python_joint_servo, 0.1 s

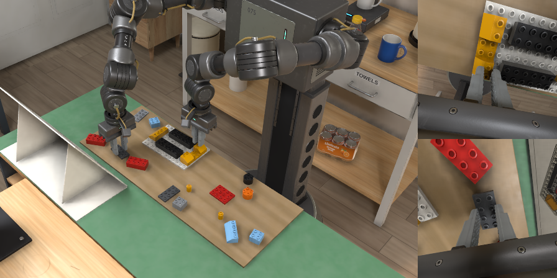R joints 99 10 -126 70 -60 20 -115, 622 -171 30, 0 0 -100, 100 -5 0, 25. L joints 107 -4 -119 105 -57 8 22, 433 1 58, 0 0 -100, 8 -100 0, 13. Torso joints 746. Base. Camera 1321 879 1172, -55 -51 -66, -70 71 3
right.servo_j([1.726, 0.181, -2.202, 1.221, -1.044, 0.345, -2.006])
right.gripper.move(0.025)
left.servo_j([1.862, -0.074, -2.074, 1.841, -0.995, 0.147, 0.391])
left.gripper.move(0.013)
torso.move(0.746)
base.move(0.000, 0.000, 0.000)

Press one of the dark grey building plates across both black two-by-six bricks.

right.servo_j([1.770, 0.202, -2.155, 1.289, -1.096, 0.337, -1.892])
right.gripper.move(0.000)
left.servo_j([1.900, -0.048, -2.058, 1.826, -1.007, 0.197, 0.358])
